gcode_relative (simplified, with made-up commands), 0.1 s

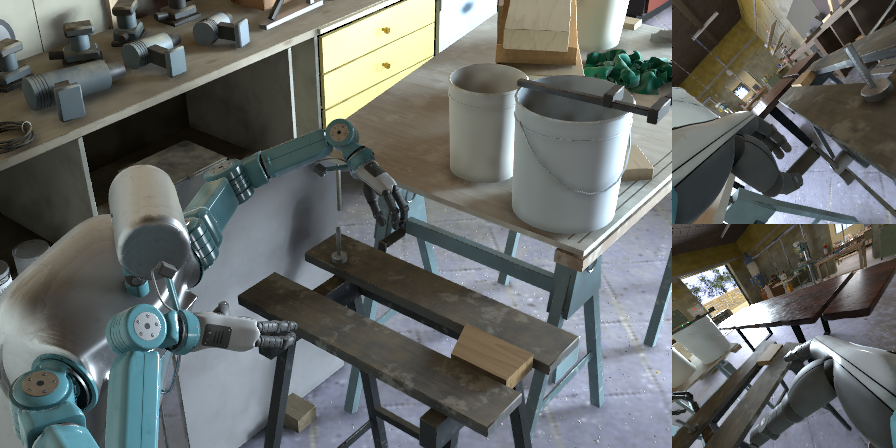R 470 -46 1009, -4 90 -43, 99 -2 -15, 96, tips 15 -12 123, 21 106 124, 4 106 125. L 489 579 824, 28 -12 -95, -84 45 -31, 34, tips 15 -23 124, 21 -71 126, 4 -71 125. Camera 1028 -1085 1899, -32 79 -52, 94 35 -4

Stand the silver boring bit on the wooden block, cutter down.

T2 G91 G1 X-7.7 Y-14.0 Z12.9 A-0.1 B0.2 C0.8 S34.0
